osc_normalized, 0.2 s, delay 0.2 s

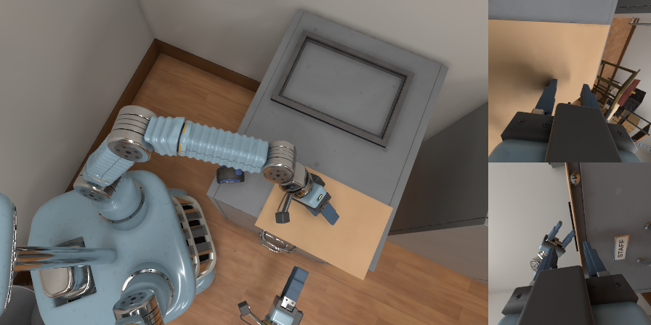R 494 -233 22, 73 68 0, 0 0 -100, 52. L 605 -120 34, 37 -59 -72, 38 -61 69, 48. Camera 394 -142 961, 7 23 -97, 94 -34 -1

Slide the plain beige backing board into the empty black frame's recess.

[0.000, 0.000, 0.000, 0.000, 0.000, 0.000, -0.11, -0.005, -0.002, 0.000, 0.000, 0.000, 0.000, -0.02]
